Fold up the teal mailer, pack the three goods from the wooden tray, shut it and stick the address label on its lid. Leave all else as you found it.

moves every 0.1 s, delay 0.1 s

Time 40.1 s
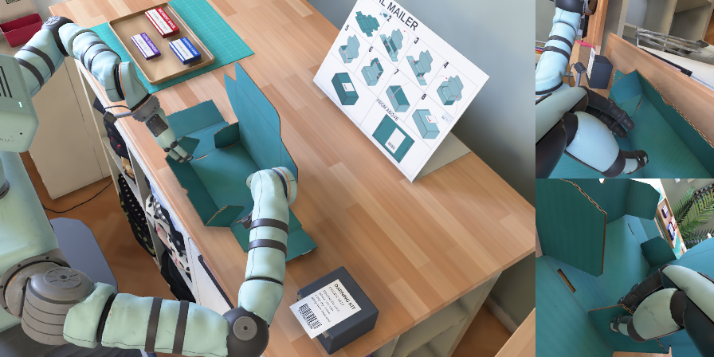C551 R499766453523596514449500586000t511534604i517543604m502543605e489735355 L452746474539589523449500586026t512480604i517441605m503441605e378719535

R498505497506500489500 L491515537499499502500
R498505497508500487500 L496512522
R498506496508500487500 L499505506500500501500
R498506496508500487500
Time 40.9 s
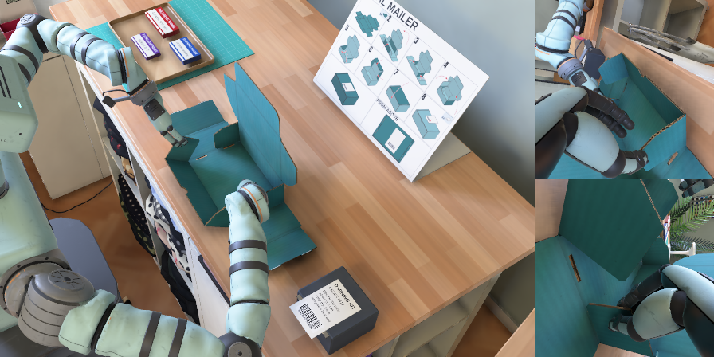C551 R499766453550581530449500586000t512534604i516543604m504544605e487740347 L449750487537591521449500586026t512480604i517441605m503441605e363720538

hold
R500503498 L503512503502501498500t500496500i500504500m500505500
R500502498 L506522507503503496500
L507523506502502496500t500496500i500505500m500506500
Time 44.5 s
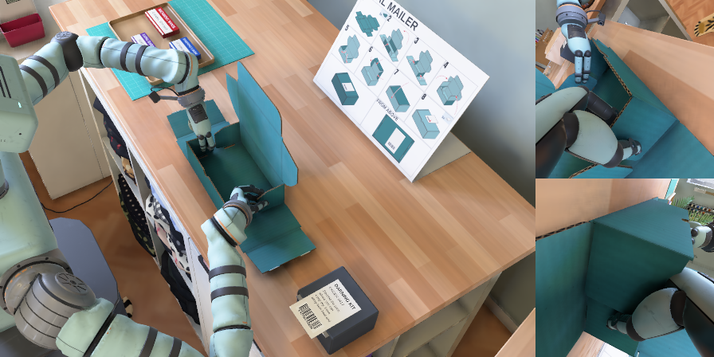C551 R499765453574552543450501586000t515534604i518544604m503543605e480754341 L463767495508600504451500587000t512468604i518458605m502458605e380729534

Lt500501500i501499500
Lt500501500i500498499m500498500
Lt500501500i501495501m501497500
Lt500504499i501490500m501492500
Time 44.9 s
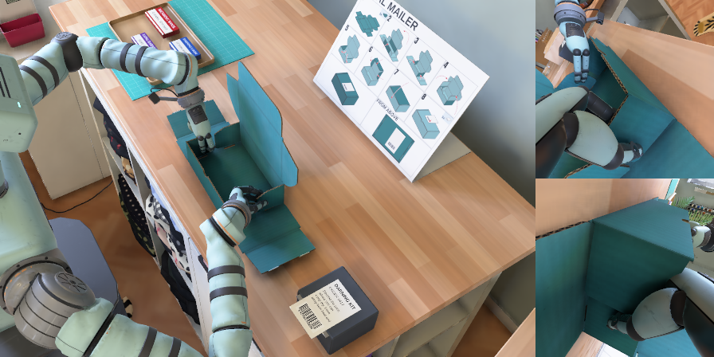C551 R498766453574552542449501586000t514535604i518544605m505544606e480753341 L463768495508600504451500587002t512471604i518457606m503456605e380730534

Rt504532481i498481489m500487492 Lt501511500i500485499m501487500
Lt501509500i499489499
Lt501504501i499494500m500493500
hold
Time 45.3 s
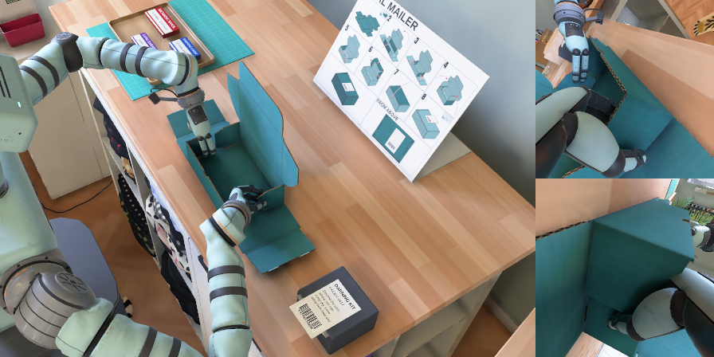C551 R498766453574552542449501586000t514535604i517544604m503543606e480753341 L463768495508600504452500587023t512480604i518443605m504444605e380730533

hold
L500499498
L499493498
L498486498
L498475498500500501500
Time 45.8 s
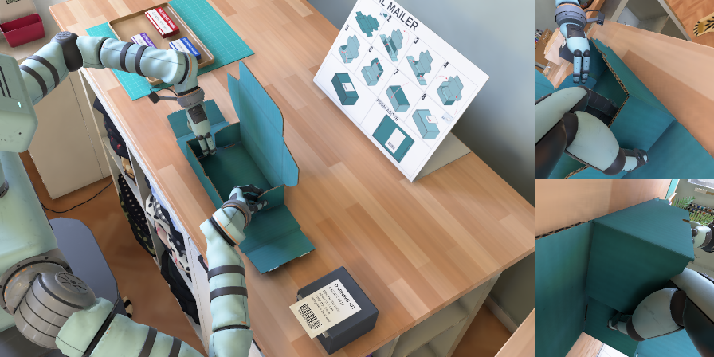C551 R498766453574552542449502586000t514535604i517544604m502543606e480753341 L463767495508600504452500587024t513479605i518442605m504442605e380729534

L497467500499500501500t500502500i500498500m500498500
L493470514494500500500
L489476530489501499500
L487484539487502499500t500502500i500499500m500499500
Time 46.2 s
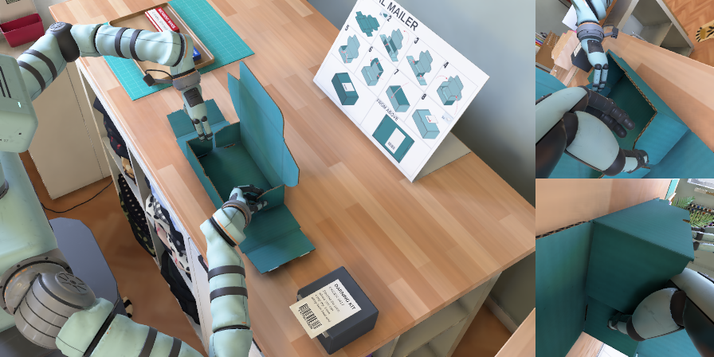C551 R498766452574552543449501586000t514535604i517544604m502543606e480753341 L461754497508600501451503587026t513480605i518441605m504441605e378723535

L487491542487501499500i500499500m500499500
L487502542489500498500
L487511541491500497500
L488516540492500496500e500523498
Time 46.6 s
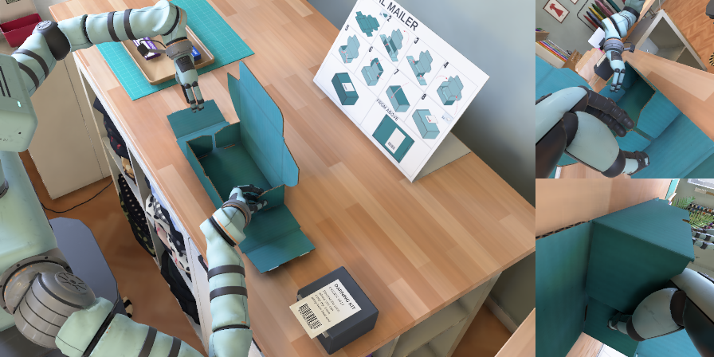C551 R498766453574552542449502586000t514535604i517544604m502543606e480753341 L454750518511597480453523585029t512482605i518440605m504440605e369726537

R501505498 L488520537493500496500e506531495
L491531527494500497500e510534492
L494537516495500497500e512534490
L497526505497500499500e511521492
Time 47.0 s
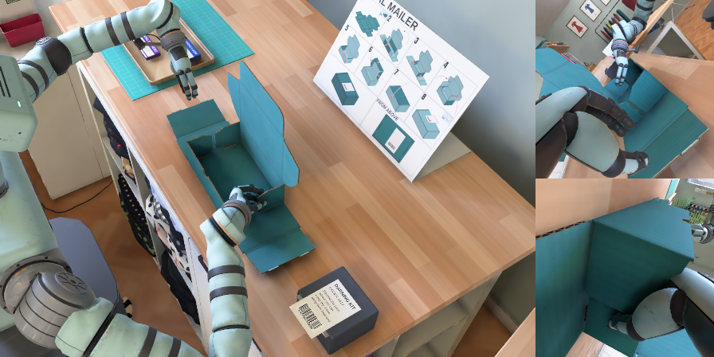C551 R498766453574552542449502586000t514535604i517544604m502543606e480753341 L450758531517594470455535583030t512482605i518440605m504440605e369737535

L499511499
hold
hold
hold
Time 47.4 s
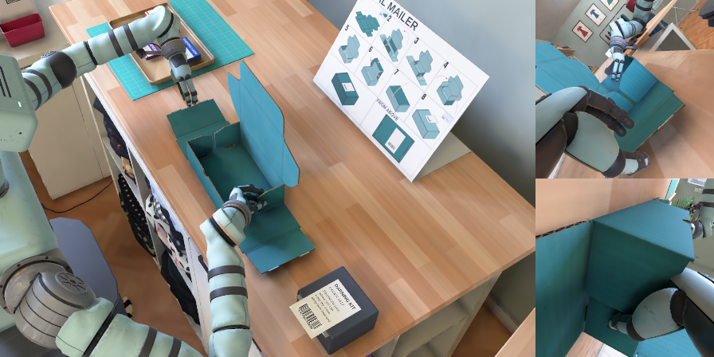C551 R498766453574552543449501586000t514535604i517544604m502543606e480753341 L449764533518593467456537581030t512482605i518440605m504440605e370744534

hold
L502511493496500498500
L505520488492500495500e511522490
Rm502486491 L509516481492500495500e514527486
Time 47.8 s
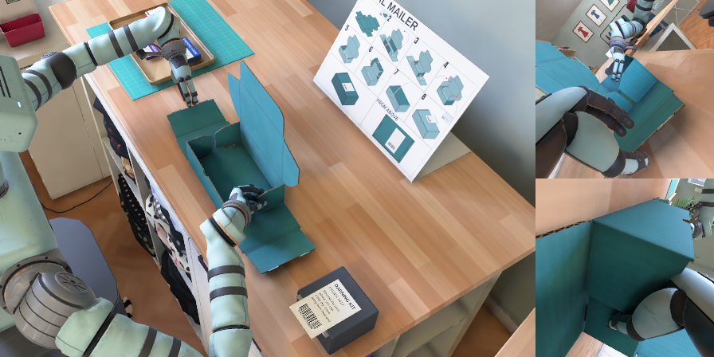C551 R498766453574552543449502586000t514535604i517544604m502543606e481753341 L450767532520591463457542580030t512482605i518440605m504440605e371749532

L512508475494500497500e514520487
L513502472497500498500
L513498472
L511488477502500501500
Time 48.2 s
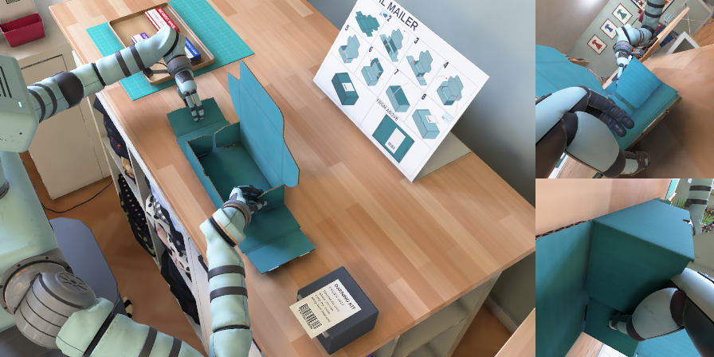C551 R498766453574552543449502586000t514535604i517544604m504543606e481753341 L455770523524587457459549577030t512482605i518440605m504440605e373756528

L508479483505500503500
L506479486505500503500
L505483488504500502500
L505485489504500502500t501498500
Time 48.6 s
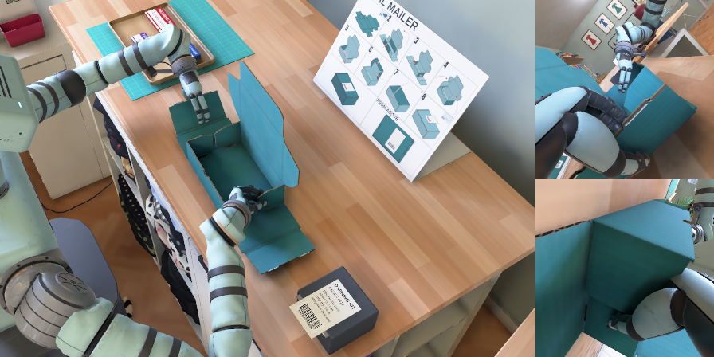C551 R498766453574552543449502586000t514535604i517544604m504543605e481754341 L459763516521590461457544579031t512483605i518440605m504440605e375753528

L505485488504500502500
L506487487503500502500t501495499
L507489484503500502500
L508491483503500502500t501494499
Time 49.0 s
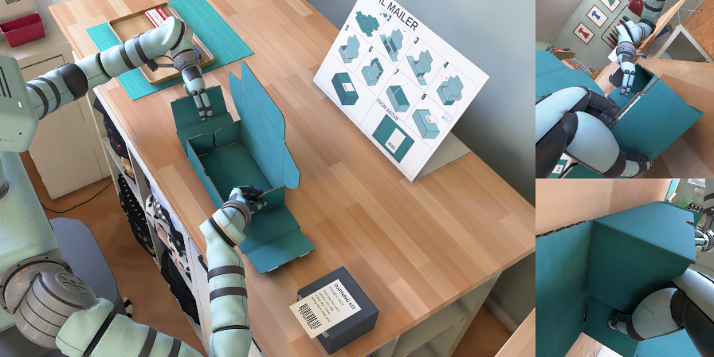C551 R498766453574552543449502586000t514535604i517544604m504543605e480754341 L461756512518592467456538581033t513485605i518440605m504440605e378749529

L509491482503500502500t501494499
L512491477504500502500
L512491475504500502500t500498500i500497500m500497500
L500487495501500500500
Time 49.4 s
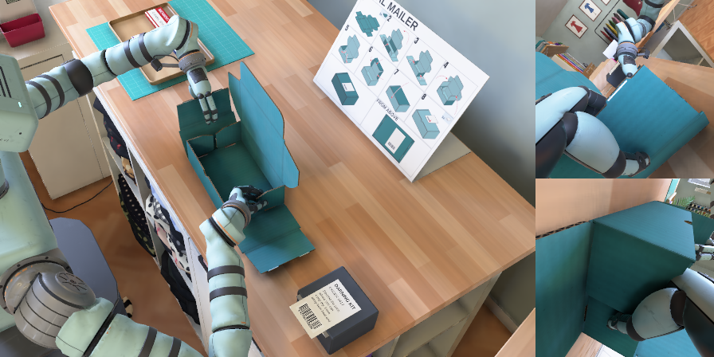C551 R498766453574552542450502586000t514534604i517544604m504543605e480754341 L465752504515595472455532583029t513482604i518440605m504440605e383745529

L486483520497499498500t500501500m500497500
Rt505532481 L479484533494499497500t500504500i500496500m500496500
L478489537493500496500t500503500i500498500m500498500
L479496538492501496500t500508500i500494500m500495500
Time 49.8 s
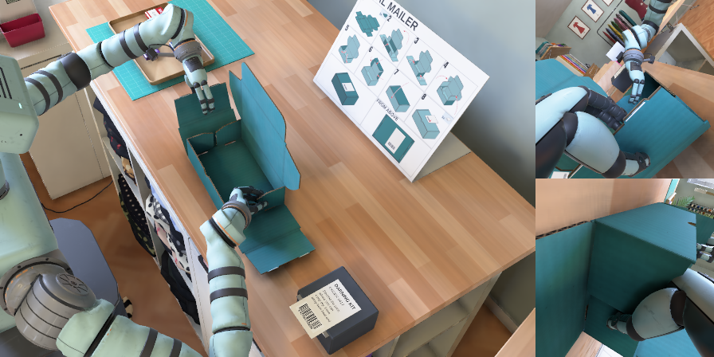C551 R498766452574552543449501586000t515535604i517544604m504543605e480754341 L461745510517594469455535582035t513483604i518436605m504436605e380742531

L479503538492501496500t500503500i500498500m500499500
L479507538493500496500t500507500i500494500m500494500
L480507534493500497500t500506500m500495500e504504497
L487505520496500498500t500505500i500496500e511506495
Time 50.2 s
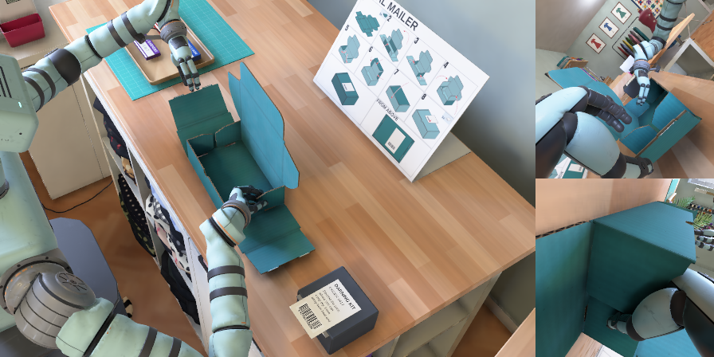C551 R498766453574552542449502586000t515534604i517544604m504543605e480754341 L451744529524587457458549577048t513491604i518430606m503430605e373743533

L496505505
hold
hold
hold
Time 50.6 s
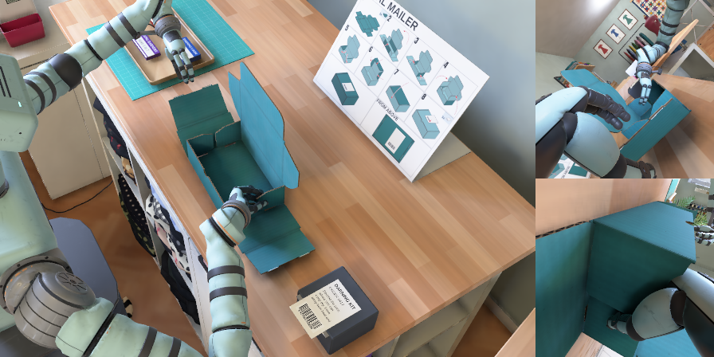C551 R498766453574552542449502586000t515534604i517544604m504543605e480754341 L449745533525586455459551575053t513494604i518428606m503428605e374744532

hold
L495517504499500500500t500502500i500498500m500498500
L492533509498500499500m500497500
L496540504497500498500t500503500i500497500m500497500
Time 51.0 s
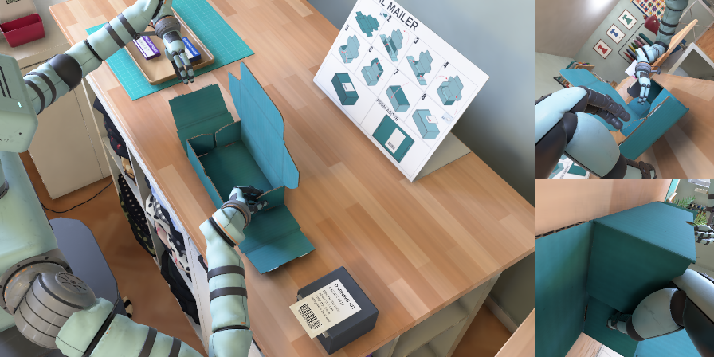C551 R498766453574552543449502586000t515534604i517544604m504543605e480754341 L448750535525585454459552575055t513495604i518427606m503427605e373747532

L501538495497500498500
L507525483495500497500
L512509475493500496500e512514489
L512495475493500497500e512509491
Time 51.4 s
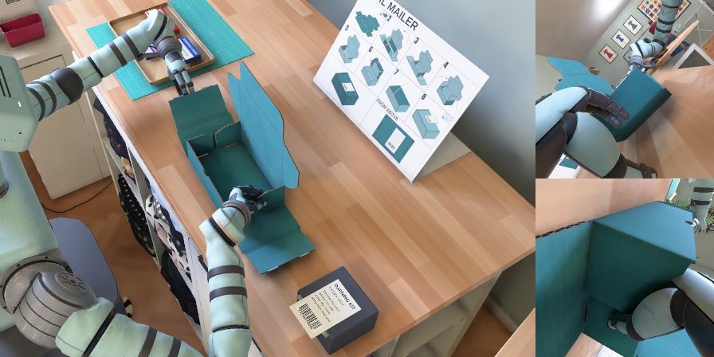C551 R498766453574552542449502586000t515534604i517544604m504543605e480754341 L450763531529580448462559571060t512497604i518424606m503425605e374757527

L511486477495500497500
L511486476497500498500
L512489474
L513491474
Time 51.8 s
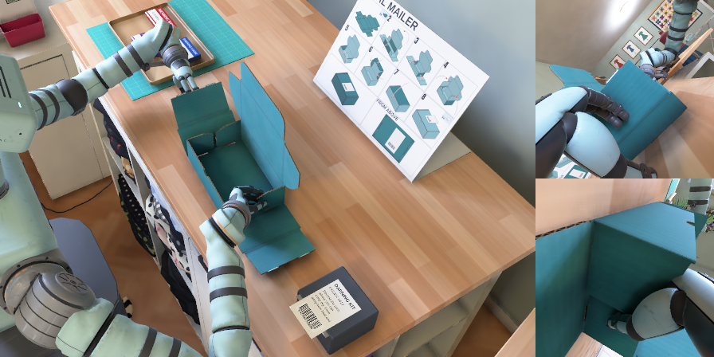C551 R498766453574552543449502586000t515534604i517544604m504543605e480754341 L455758521531576443464565567060t512497604i518424606m503425605e376760525

L513493474
L512495475
L512497475
L512500475
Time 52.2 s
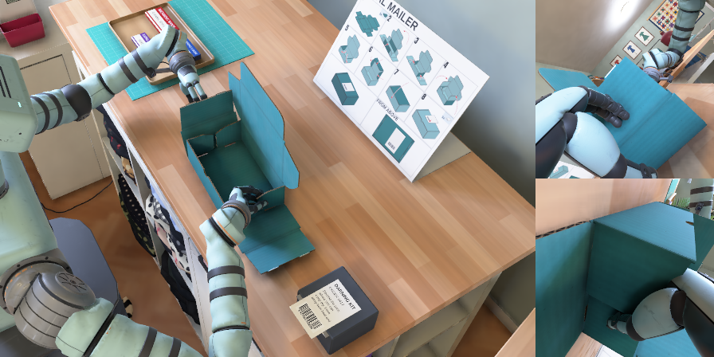C551 R498766453574552543449502586000t515534604i517544604m504543605e480754341 L460755512531576443464565567060t512497604i518425606m503424605e379761523

L512503475
L513504476502500501500
L514504476504500502500
L512503478508500504500
